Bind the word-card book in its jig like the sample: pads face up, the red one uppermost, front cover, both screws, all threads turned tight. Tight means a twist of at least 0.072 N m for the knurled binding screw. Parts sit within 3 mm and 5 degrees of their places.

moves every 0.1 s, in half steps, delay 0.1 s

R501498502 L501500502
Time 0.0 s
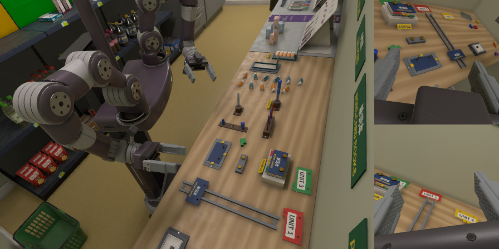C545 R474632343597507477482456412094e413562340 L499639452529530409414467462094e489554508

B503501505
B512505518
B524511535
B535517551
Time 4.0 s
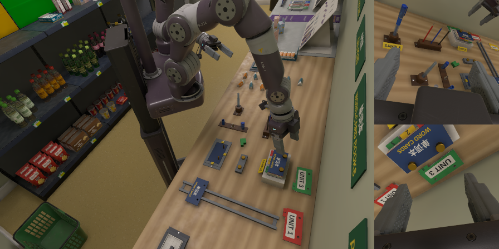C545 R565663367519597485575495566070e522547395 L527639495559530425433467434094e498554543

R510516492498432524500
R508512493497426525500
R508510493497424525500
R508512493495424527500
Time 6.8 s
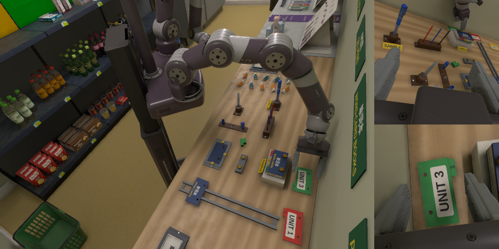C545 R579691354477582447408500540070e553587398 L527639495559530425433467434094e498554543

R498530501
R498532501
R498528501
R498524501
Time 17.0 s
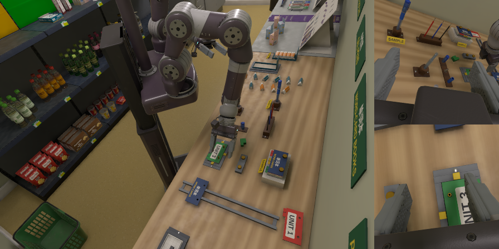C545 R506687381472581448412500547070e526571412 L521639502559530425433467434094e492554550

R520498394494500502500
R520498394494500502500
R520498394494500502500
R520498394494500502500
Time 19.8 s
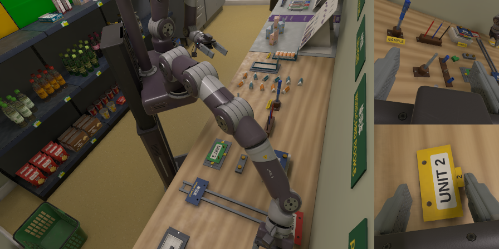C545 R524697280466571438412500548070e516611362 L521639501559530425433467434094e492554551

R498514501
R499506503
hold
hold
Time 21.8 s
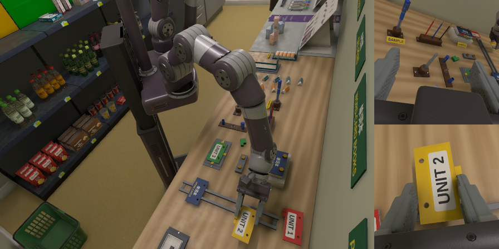C545 R518686319467571438412501547053e519582375 L521639501559530425433467434094e492554550

R476500612501500502500
R478500611e525484550 Le499500498
R478498611
R480498610
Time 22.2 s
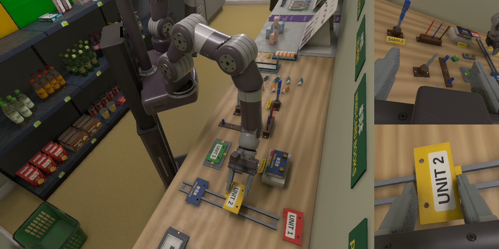C545 R514686342467571437412500547053e523578386 L521639501559530425433467434094e492554550

R478500611
R478498611
R478498611
R477498609
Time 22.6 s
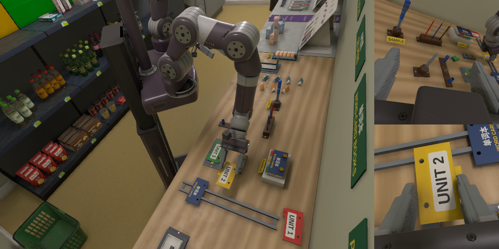C545 R511686365467571438412500547053e528576400 L521639502559530425433467434094e492554550

R477500609
R480500610500500500500
R481502601
R482510588
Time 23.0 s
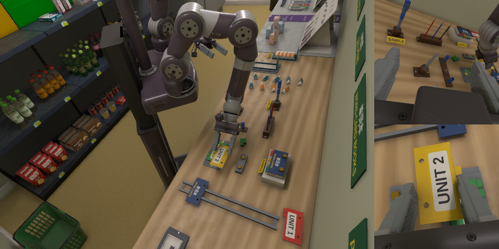C545 R507686391468571437411501546053e533577428 L521639502559530425433467434094e492554550

R485520563
R492528535
R496526512
hold
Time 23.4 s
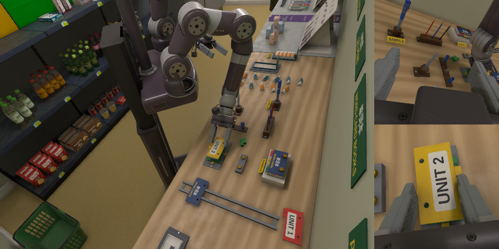C545 R505690400467571437412500547053e534580438 L521639502559530425433467434094e492554550

hold
R498500501
hold
R498500501
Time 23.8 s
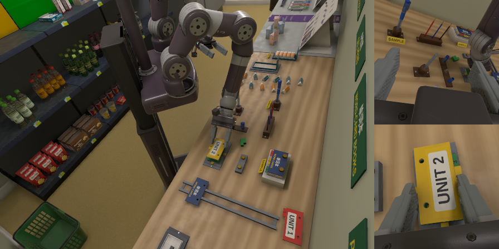C545 R505691400467571438412500547053e534582438 L521639502559530425433467434094e492554550

R498504501500498500500
R496508501
R498510501
R498508501
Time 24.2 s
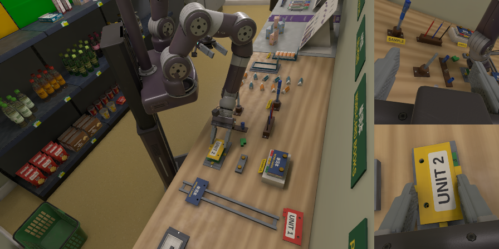C545 R505693400468571437411500546053e534583439 L521639502559530425433467434094e492554550

R498508501
R498510501
R497510499
R497510499
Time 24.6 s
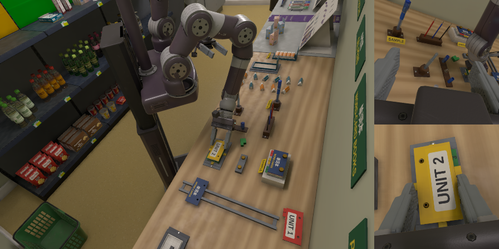C545 R505695400468571437411500546053e535586439 L521639502559530425433467434094e492554550

R499510498
R500506500
R498502501
hold
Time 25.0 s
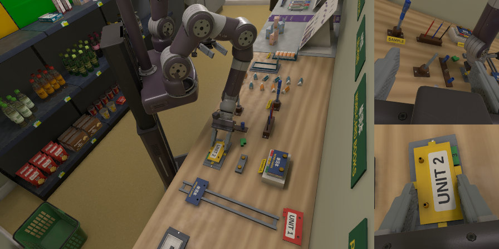C545 R505697400468571437411500546053e535588439 L521639502559530425433467434094e492554550

hold
hold
R499500498500500500517
hold
hold
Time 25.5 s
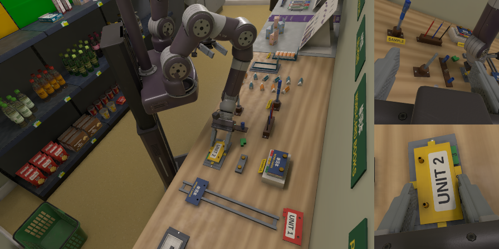C545 R505697400468571438411500546069e535588439 L521639502559530425433467434094e492554550

R498498501
R498488501
R497470499
R502450489
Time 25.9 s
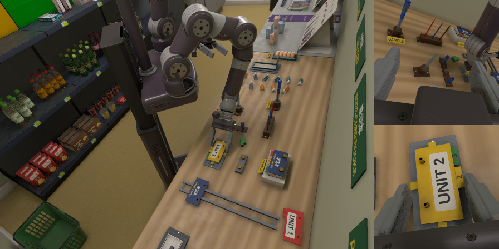C545 R505695400468571438411500546070e535587439 L521639502559530425433467434094e492554550

R512432474
R527438451502498499500
R539460428502498499500
R548482411502498499500
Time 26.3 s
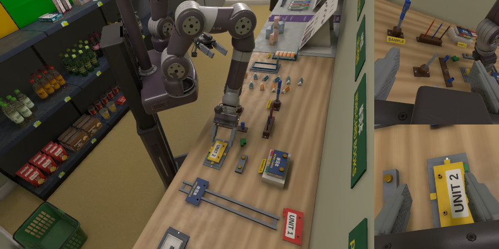C545 R509683393469572438411500545070e533574432 L521639502559529425433467434094e492554550

R553494407502498499500
R554498407502498499500
R553500407501498497500
R553500407501496497500
